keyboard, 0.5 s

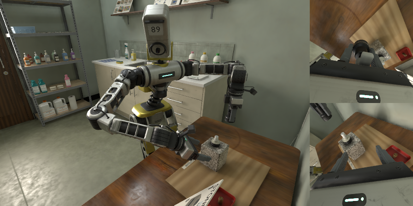R 182 455 530, 82 52 26, 24 10 -96, 83. L 377 410 724, 0 100 1, -21 1 -98, 48. Base. Camera 626, -1 41 91, 100 2 0

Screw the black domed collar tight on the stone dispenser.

R> d17 f50 w20 i2 q17 l11 z22 L> a73 f1 s73 e19 x10
